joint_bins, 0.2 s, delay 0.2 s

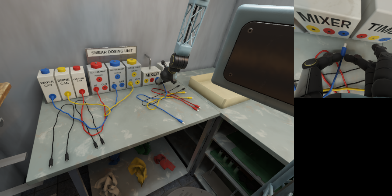R joints 35 75 7 103 2 -34 65, 698 -337 853, 54 -25 -81, -25 -96 14, 6, tips 0 -16 160, 30 94 176, 0 13 159, -30 94 176. Torso joints 803. Camera 119 391 1332, 59 -58 -56, -67 -74 7

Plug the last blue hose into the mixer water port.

127 129 128 127 129 128 128 0 128 126 130 128 126 130 128 130 132 128 125 129 128
